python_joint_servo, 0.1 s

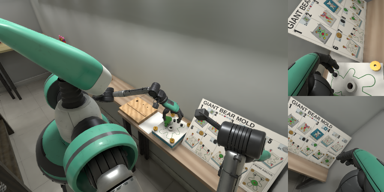R joints 2 66 46 128 78 -106 20, 338 -400 369, 0 0 -100, 100 0 0, 96, tips 15 -12 123, 21 106 124, 4 106 125, -13 107 122, -28 104 102. L joints 45 26 -50 107 43 -76 14, 472 -1 133, 0 0 -100, -73 69 0, 61, tips 15 -8 124, 24 -85 125, 6 -84 125, -10 -39 65, -21 -39 60. Torso joints 346. Base. Camera -12 -479 810, 42 68 -60, 83 -55 -3
right.servo_j([0.037, 1.150, 0.803, 2.231, 1.370, -1.859, 0.348])
right.gripper.move(0.096)
right.move_thumb(0.015, -0.012, 0.123)
right.move_index(0.021, 0.106, 0.124)
right.move_middle(0.004, 0.106, 0.125)
right.move_ring(-0.013, 0.107, 0.122)
right.move_little(-0.028, 0.104, 0.102)
left.servo_j([0.780, 0.462, -0.866, 1.867, 0.750, -1.324, 0.237])
left.gripper.move(0.061)
left.move_thumb(0.015, -0.008, 0.124)
left.move_index(0.024, -0.085, 0.125)
left.move_middle(0.006, -0.084, 0.125)
left.move_ring(-0.010, -0.039, 0.065)
left.move_little(-0.021, -0.039, 0.060)
torso.move(0.346)
base.move(0.000, 0.000, 0.000)

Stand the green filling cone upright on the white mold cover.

right.servo_j([0.036, 1.148, 0.803, 2.233, 1.369, -1.859, 0.349])
left.servo_j([0.812, 0.482, -0.843, 1.940, 0.721, -1.418, 0.376])
left.move_ring(-0.010, -0.040, 0.065)
